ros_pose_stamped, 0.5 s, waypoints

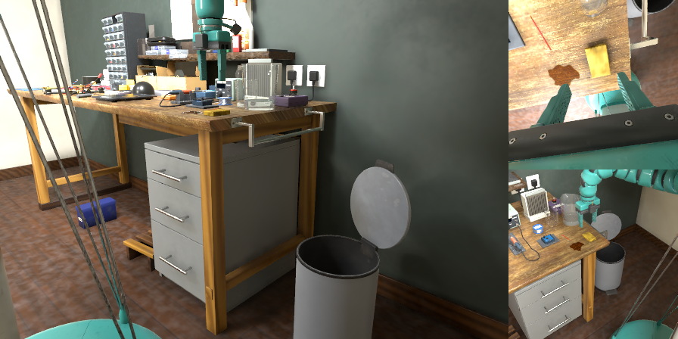R 537 73 860, 0 0 -100, 0 -100 0, 70. Camera -166 -738 892, 71 65 -28, 68 -74 0
pose: {position: {x: 0.5371, y: 0.0727, z: 0.8599}, orientation: {x: 1.000, y: 0.002, z: 0.001, w: 0.002}}
gripper: {position: 0.0700}

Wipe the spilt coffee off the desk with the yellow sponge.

pose: {position: {x: 0.5343, y: 0.0613, z: 0.8464}, orientation: {x: 1.000, y: 0.002, z: 0.000, w: 0.001}}
